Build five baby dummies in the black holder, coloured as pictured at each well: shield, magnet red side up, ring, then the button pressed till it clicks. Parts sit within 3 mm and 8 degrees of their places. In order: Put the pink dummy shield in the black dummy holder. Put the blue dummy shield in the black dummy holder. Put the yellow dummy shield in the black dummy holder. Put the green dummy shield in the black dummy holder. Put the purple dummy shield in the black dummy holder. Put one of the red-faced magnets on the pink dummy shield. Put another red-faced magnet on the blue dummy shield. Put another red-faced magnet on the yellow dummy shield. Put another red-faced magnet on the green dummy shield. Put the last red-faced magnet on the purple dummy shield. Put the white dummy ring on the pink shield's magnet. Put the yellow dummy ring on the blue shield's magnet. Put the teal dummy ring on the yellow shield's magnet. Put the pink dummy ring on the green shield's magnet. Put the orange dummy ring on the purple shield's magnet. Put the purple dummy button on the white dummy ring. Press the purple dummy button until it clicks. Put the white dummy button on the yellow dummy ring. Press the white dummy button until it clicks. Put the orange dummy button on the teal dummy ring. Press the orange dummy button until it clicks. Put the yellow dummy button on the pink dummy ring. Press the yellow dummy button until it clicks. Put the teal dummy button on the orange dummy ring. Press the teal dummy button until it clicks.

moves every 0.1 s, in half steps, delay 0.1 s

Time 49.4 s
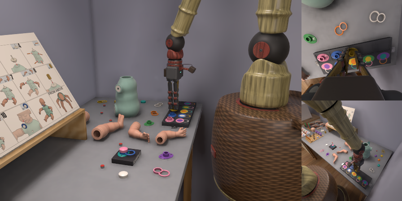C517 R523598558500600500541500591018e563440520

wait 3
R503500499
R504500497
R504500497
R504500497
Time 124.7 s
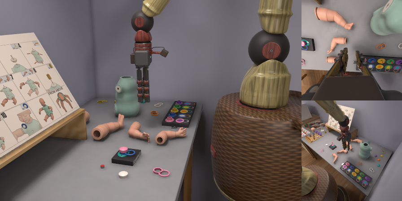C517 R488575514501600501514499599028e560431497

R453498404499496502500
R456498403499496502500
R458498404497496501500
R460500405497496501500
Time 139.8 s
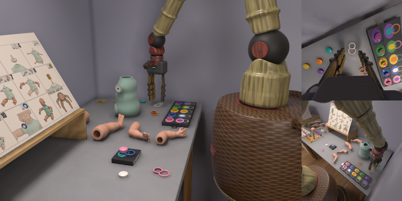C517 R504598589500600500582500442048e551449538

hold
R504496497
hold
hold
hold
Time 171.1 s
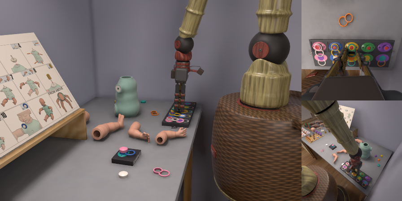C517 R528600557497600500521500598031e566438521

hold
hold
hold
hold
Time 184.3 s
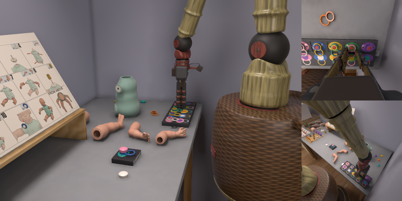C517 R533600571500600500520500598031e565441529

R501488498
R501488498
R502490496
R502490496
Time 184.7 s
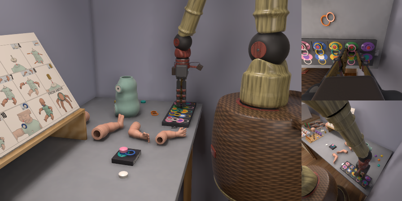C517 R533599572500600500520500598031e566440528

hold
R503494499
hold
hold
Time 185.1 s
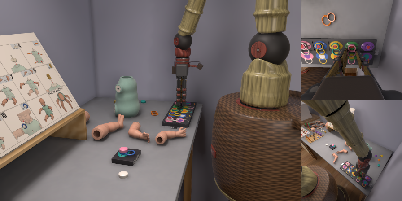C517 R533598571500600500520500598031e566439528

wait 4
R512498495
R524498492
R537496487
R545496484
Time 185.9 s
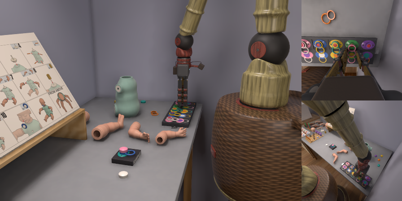C517 R535598571500600500520500598031e567439527

R537500487
R521502493
R508506497
R503510499
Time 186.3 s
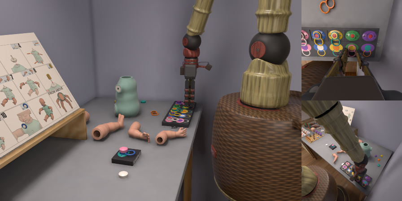C517 R542598568499600500520500598031e571438526

R503508499
R503504499
R504502497
hold
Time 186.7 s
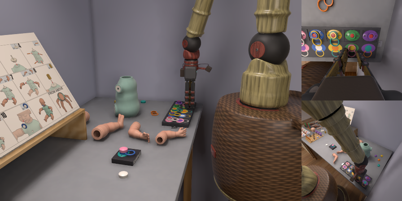C517 R542600569500600500520500598031e570439527

hold
hold
hold
R502496496
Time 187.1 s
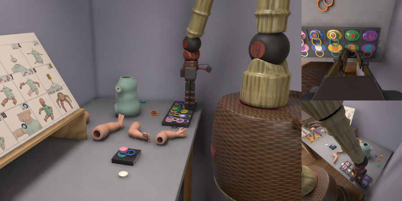C517 R542600569500600500520500598031e570439527

R502494496
R503488499
R503484499
R501486498
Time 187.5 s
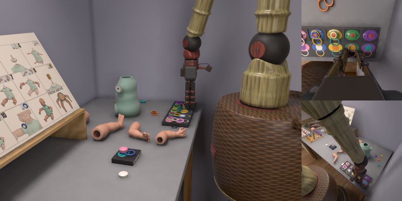C517 R542600568500600500520500598031e570439527

R501488498
hold
R498494499
R483496503
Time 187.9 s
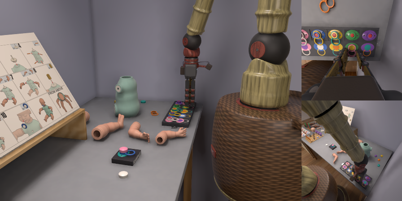C517 R542598568500600500520500598031e571437526

R467498508
R458498513
R461498512
R477496507
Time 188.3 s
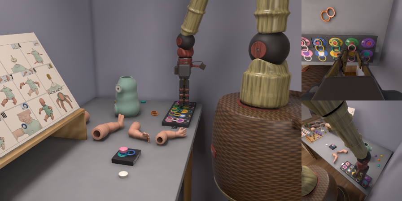C517 R535598571500600500520500598031e568439527

hold
hold
hold
hold
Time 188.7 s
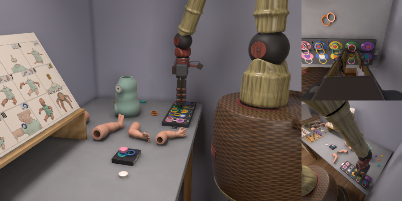C517 R533597571500600500520500598031e566439528

hold
hold
hold
hold
R501498498500498500500
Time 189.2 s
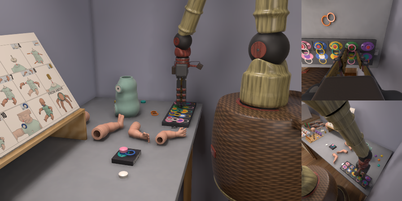C517 R533598571500600500520500598031e566439528

R501500498500494500500
R501502498
R501502498
R501504498
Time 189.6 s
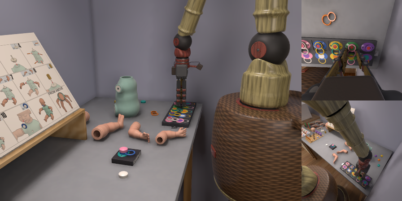C517 R532598572500600500517500598031e566440528

R501504498
R501504498
R503504499
hold
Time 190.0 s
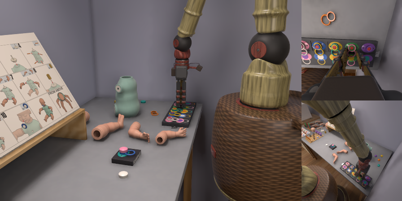C517 R532600572500600500517500598031e565441529

hold
hold
R501496498500500500510
R501496498500500500507
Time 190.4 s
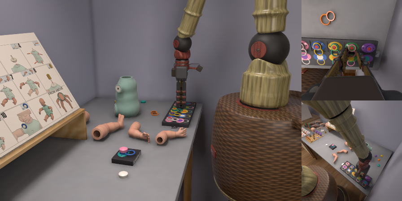C517 R532600572500600500517500598031e565441529

hold
hold
hold
hold
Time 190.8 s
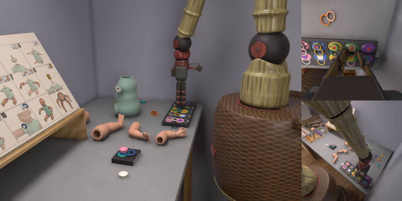C517 R532600572500600500517500598038e565441529

hold
hold
R504490497
R502478496500502500510
R495460496500506500500
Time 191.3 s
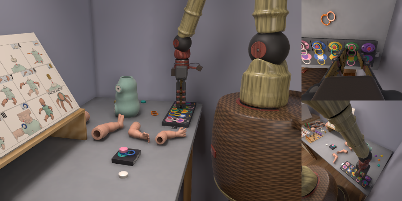C517 R532599572500600500517500598038e565441529

R486446491500514500500
R470446483500530500500
R453458477500548500500
R440478473500560500500
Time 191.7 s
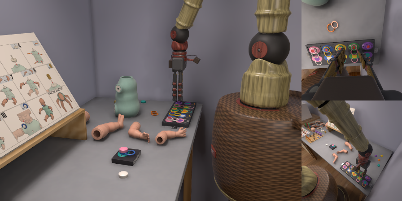C517 R528589569500600500534500594048e568436523

R433496468500566500500
R433514465500570500500
R433524465499570502500
R436530467499568502500
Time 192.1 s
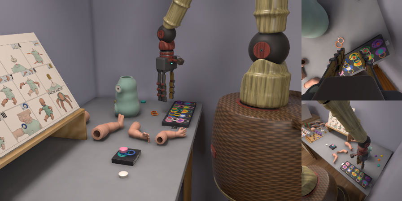C517 R514589563501600501570499571048e561437520

R442530472499562502500
R458526477499546502500
R472518484499530502500
R487510489499516502500
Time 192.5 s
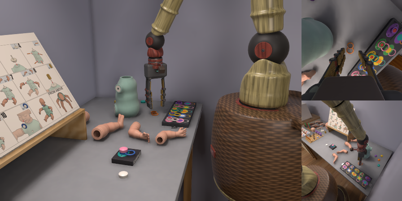C517 R501596557501600500595499532048e551442521

hold
hold
hold
hold
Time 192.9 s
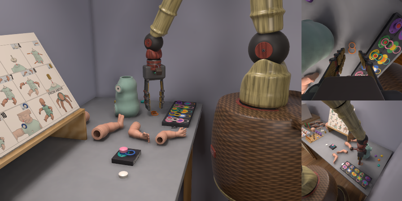C517 R500597556500600500596500527048e550443521

R502504501
R502512501
R503522499
R503524499502500501500
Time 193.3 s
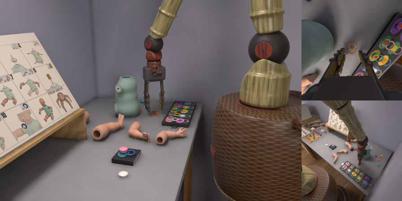C517 R500600557500600500596500528048e549444522

R504522497
R504516497500500500478
R503508499
R503502499
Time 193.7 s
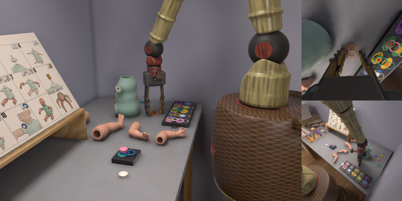C517 R500605557500600500596500528048e546447524

hold
R503500499
hold
hold
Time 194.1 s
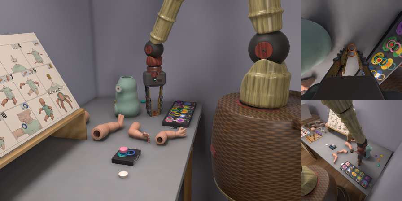C517 R500605557500600500596500528032e546447524

hold
R503490499500500500494
R504476500
R509448504502494501500
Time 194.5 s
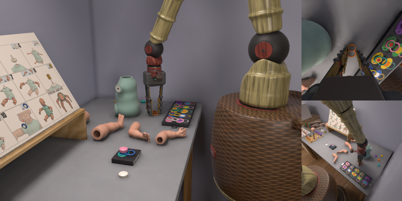C517 R500604557500600500596500528031e546447524

R518426509502488501500
R534418521502474501500
R551424538504458500500
R566446552505444503500
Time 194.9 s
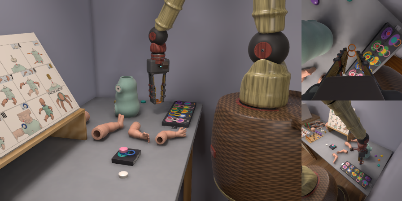C517 R505589561499600501591501542031e556439520

R576468559507436503500
R579490561507434503500
R579506561507432503500
R576522559505434504500
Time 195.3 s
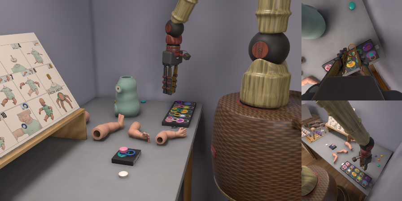C517 R521584573494600504562501578031e568434520

R571536555504440506500
R559544544505452504500
R542542532505466503500
R524534514502482501500
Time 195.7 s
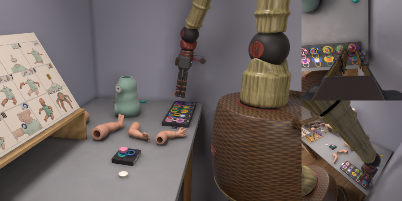C517 R535592585488599502526501597031e573437528

R510524503502492501500
R503512499
R501504498
hold
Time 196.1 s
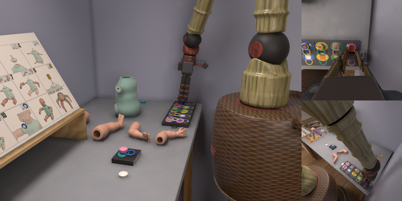C517 R537597586488599503520500598031e572441533

hold
hold
R504498497
hold
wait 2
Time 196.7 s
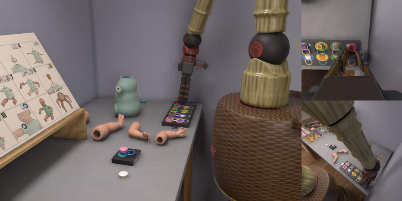C517 R537597586488599503520500598031e572441533

R503498499
R504500497
R504502497
R504502497
R504504497
R502504496
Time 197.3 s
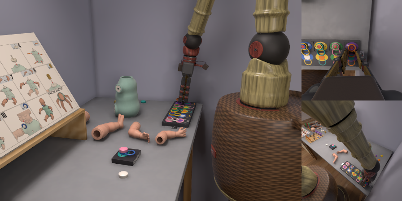C517 R537598586488599503520500598031e572441534

R501504498498500495500
R501504498497500488500
R498504499497500483500
R497502501497500483500
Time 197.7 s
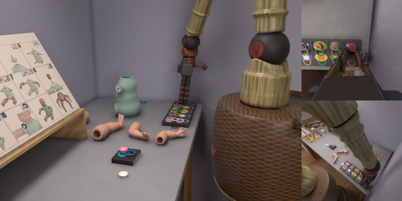C517 R537600586492600501520500598031e570442535

hold
hold
hold
hold
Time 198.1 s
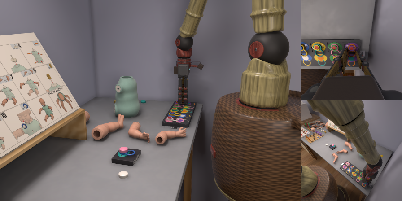C517 R536600586500600500520500598031e567443537

R501498498501500498510
R501498498501500498507
hold
hold
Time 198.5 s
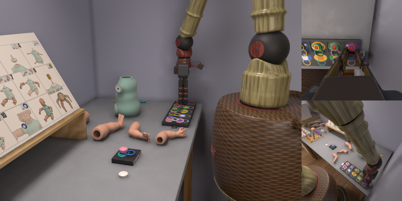C517 R537600586500600500520500598031e566444537

hold
hold
hold
hold
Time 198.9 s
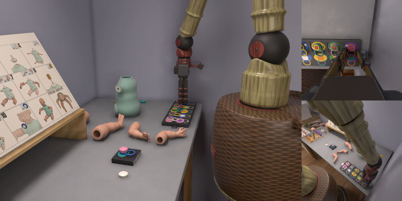C517 R537600586500600500520500598038e566444537

R501486498
R501472498500500500503
R492446498
R481426498
R459414502
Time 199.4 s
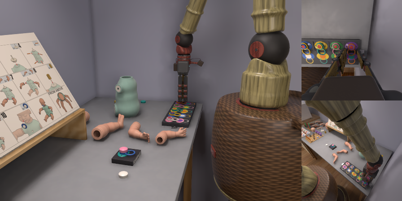C517 R536595586500600500520500598039e568441533

R440414504
R426420506
R420426505
R418428504
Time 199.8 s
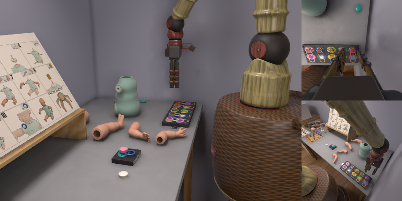C517 R526579586501600500520499598041e568435526

R418428504499500502500
R418430504
R416436504
R407452504
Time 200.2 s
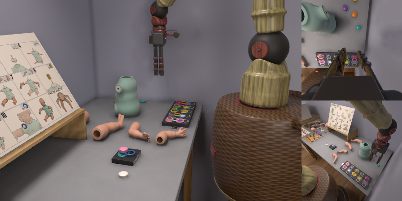C517 R505562588501600500520500598041e563433524

R399468506
R397484506
R397496506
R400504505
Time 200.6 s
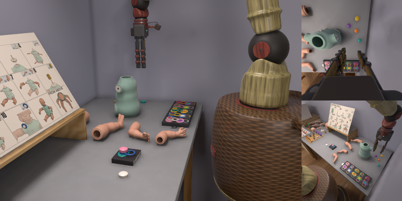C517 R484555590501600500521500598041e553437527

R406512506
R422534504
R444558502
R469576500
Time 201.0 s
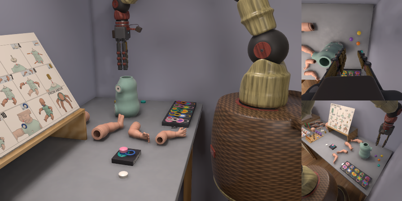C517 R463559591501600500521500598041e539447533

R487584500
R501588498
R505586498
R505580498
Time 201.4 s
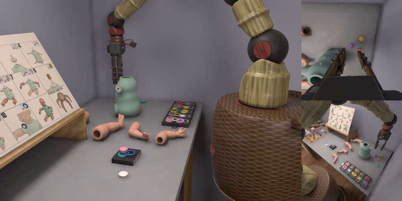C517 R458577592501600500521500598041e531456537

R504576497
R503560499
R504544497
R504522497
